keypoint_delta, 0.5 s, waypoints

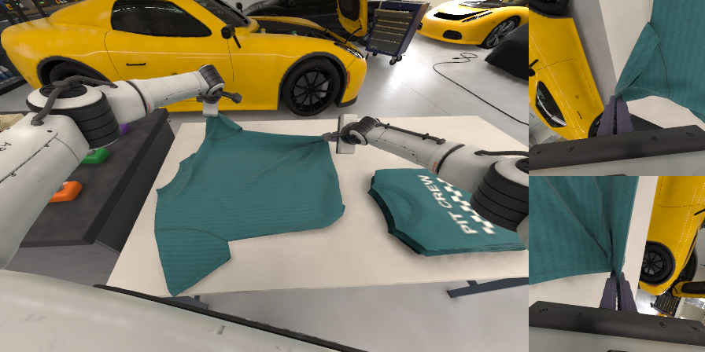R 282 452 610, 2 65 76, 2 -76 65, 4. L -223 370 688, -29 69 66, -2 69 -72, 3. Base. Head 11 49. Camera 508, 0 75 66, 100 0 0

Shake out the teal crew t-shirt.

R526500501500496504500503498 L527505506499496503499502496 B500500500
